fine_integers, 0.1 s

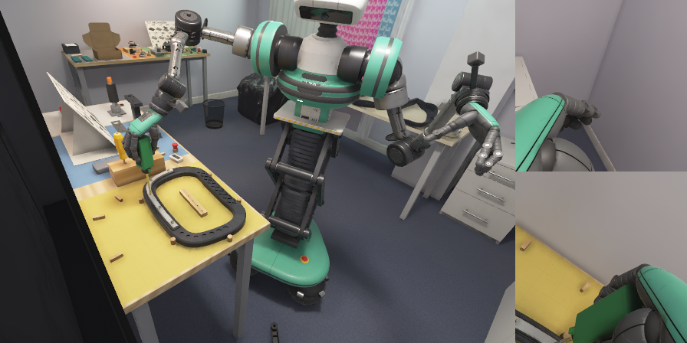R 537 -371 202, 2 -1 -100, 90 -43 2, 37, tips 4 29 125, 21 78 127, 4 83 128, -13 84 122, -28 86 109. L 397 407 397, 64 -49 -59, -61 -80 0, 96, tips 15 12 123, 21 -106 124, 4 -106 125, -13 -107 122, -28 -104 102. Base. Camera 1053 217 656, -76 -31 -56, -43 90 8
53698,-37071,20206,26385,16676,211,3669,450,2857,12523,2093,7785,12693,411,8266,12773,-1260,8444,12157,-2777,8649,10909,39656,40695,39725,24355,-8189,12324,9600,1504,1197,12309,2111,-10565,12424,397,-10619,12530,-1256,-10690,12154,-2815,-10438,10222,0,0,0

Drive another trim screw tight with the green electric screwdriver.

53605,-37061,19477,26391,16660,177,2187,822,5126,11904,2083,6873,12607,352,7329,12635,-1253,8455,12156,-2776,8651,10907,39649,40702,39755,24352,-8190,12329,9600,1501,1195,12310,2112,-10563,12425,397,-10616,12531,-1258,-10692,12153,-2815,-10436,10223,-3,4,2
